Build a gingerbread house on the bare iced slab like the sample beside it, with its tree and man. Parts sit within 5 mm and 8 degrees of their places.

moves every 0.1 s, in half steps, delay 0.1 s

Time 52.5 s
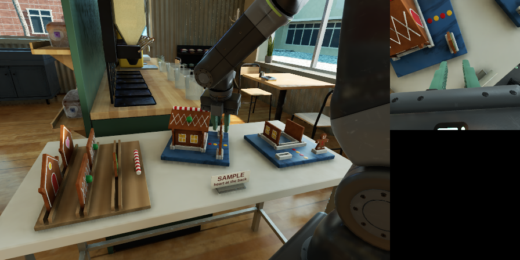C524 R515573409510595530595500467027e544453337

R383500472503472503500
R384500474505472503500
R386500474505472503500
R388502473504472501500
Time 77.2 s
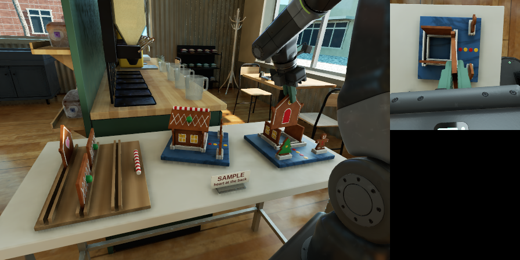C524 R592555437541590517538500407008e565453350

R571528527501516498500
R545536518501510498500
R519552509
R504566501500502500500
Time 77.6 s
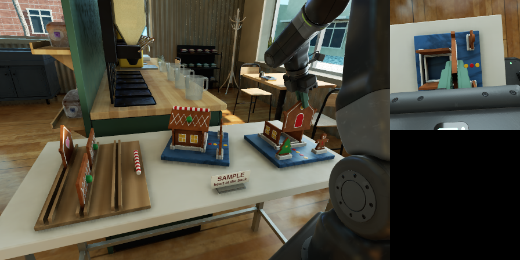C524 R603562442543589513530500405008e568457358

R499560498
R499544498
R498522499
hold
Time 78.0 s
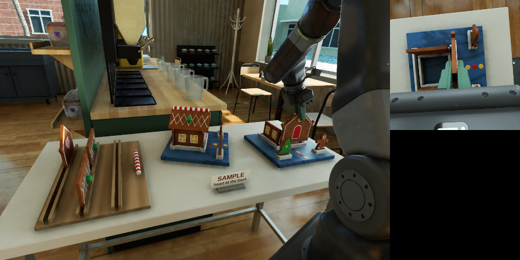C524 R603574442543589513529500404008e568461366

hold
R499498496
hold
R498500501
R495502506
R494504508
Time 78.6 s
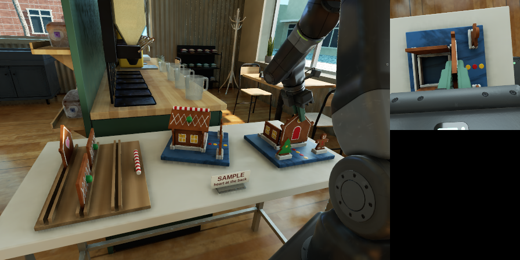C524 R603574442543589513530500404008e568461367

R494504508502500501500
R497504503
R498506501
R498510499
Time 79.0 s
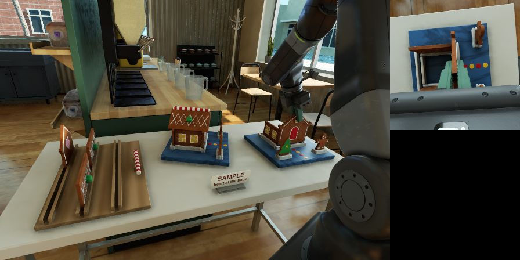C524 R602576444543589514529501404008e568462368

R498510499
R499510498
R501510498
R501510498
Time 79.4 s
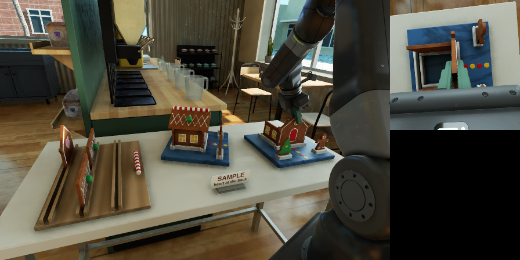C524 R601578444543589514530501404008e568463370

R499508498
hold
hold
hold
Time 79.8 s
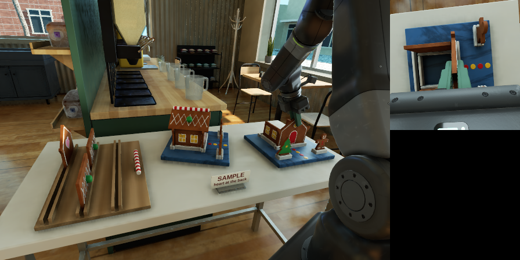C524 R602580444543589514530501404008e568464371

hold
R499498496
R496498495
hold
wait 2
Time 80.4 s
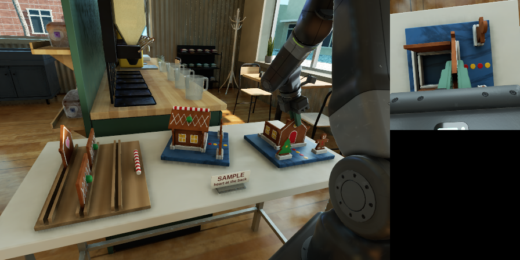C524 R601580444543589514530501404008e567464371

R497498497500500500519
hold
hold
hold
hold
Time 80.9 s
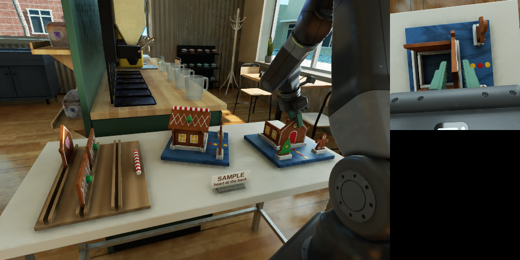C524 R601580444543589514530501405027e567464371

hold
hold
hold
hold
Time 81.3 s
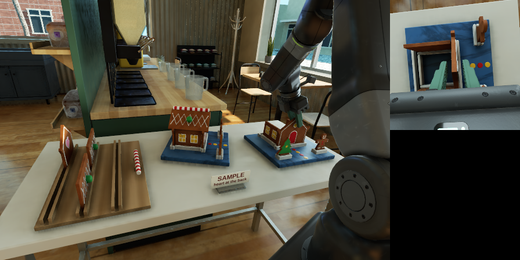C524 R601580444543589514530501404027e567464371

hold
R501478498
R501458498
R499440496
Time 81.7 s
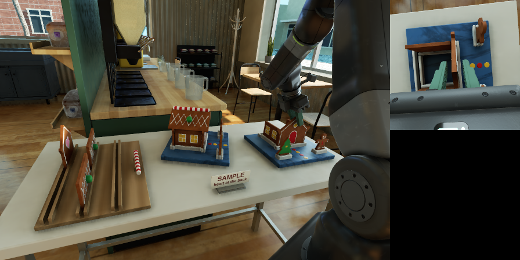C524 R601576444543589514530501404027e568462368

R494434495500498500500
R477442494498494501500
R455458490497492503500
R425472487497486503500
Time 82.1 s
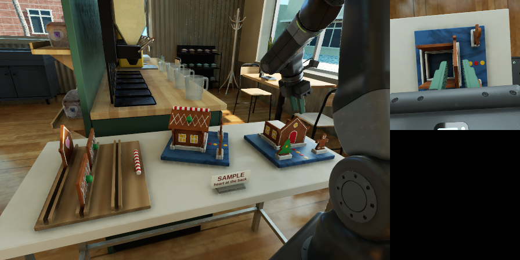C524 R596565443542590515533500406027e566458361

R401480484495480506500
R387486479495476506500
R385490480495476506500
R385492480495476506500
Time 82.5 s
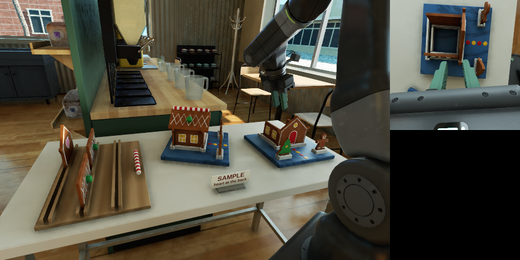C524 R577561440537591518546499411027e561456355

R385494480495476506500
R387496479497474505500
R387498479497474505500
R385498480497476505500
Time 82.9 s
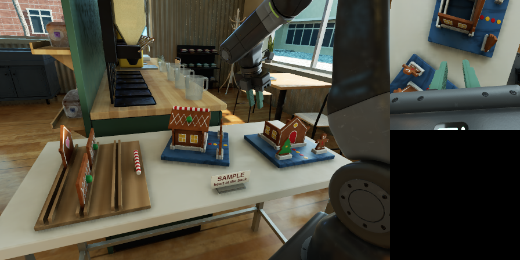C524 R550560436530593522563498423027e553455349

R386500482497476505500
R386500482499476504500
R388500481499474502500
R387500479499474502500
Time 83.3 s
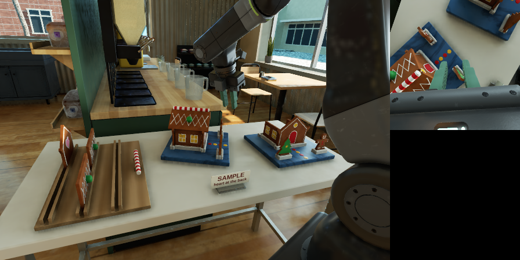C524 R525560432523594526576499435027e545456347

R387500479499476504500
R388500481499476504500
R388500481501474504500
R387500479501474502500
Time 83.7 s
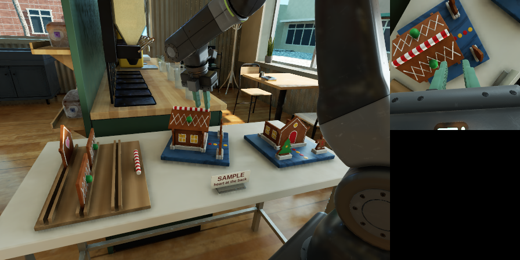C524 R501561428517594529587500451027e536458346

R387498479501476502500
R388498481501476504500
R388498481503474503500
R390500481502474501500
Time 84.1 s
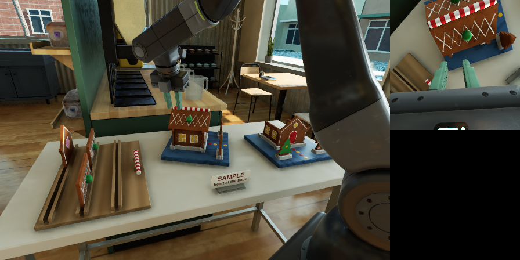C524 R476561425510594532595501467027e526463346

R388500481502474501500
R388500481503476503500
R388498481505476503500
R390498481504474501500
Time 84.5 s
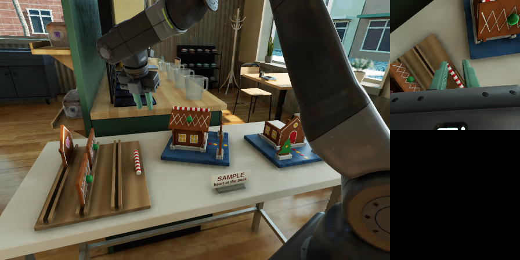C524 R452561421503593536599502485027e514469345

R390500481504474501500
R390502481504476501500
R388502481506476500500
R388502481506476500500
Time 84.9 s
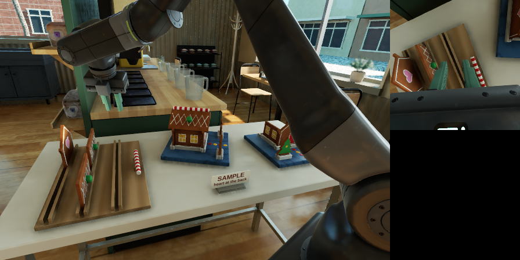C524 R428561417497592539600502504027e501479344

R388504481506474500500
R390508483506476500500
R393512484506476500500
R404518485506478500500
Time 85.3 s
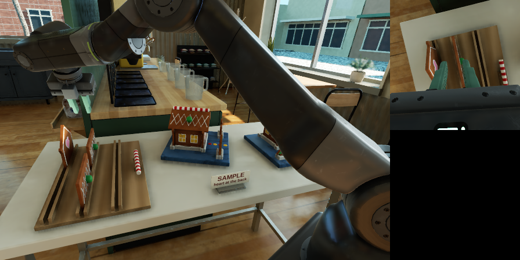C524 R403564413490590542598501521027e488494343

R419522487506482500500
R449526490504488501500
R478526496
R498514501
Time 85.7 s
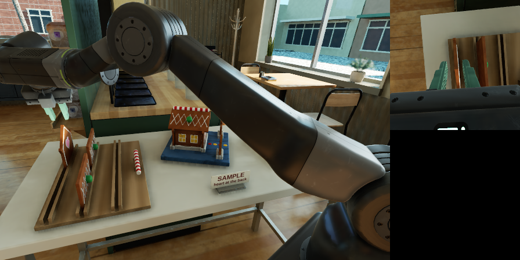C524 R391569411487589543595499530027e480506343

R502502499501500502500
hold
hold
hold
hold
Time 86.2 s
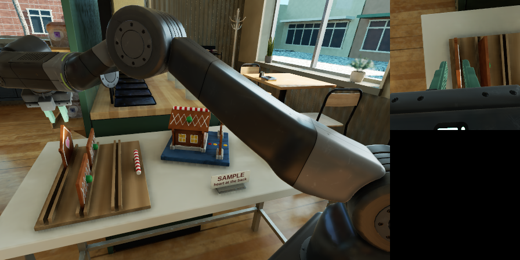C524 R391570411486589544595500530027e480506343

R504498501
R507498502
hold
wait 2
R504512501
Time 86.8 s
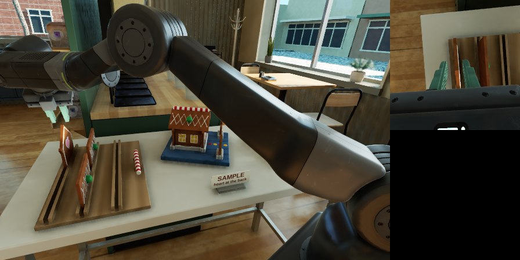C524 R391570412486589544595500530027e480506343

R507526502
R507540502
R504544501
R502540499
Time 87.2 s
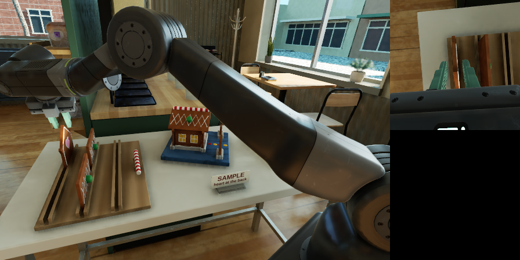C524 R392578412486589544595500530027e479507343

R502530499
R504516499
hold
hold
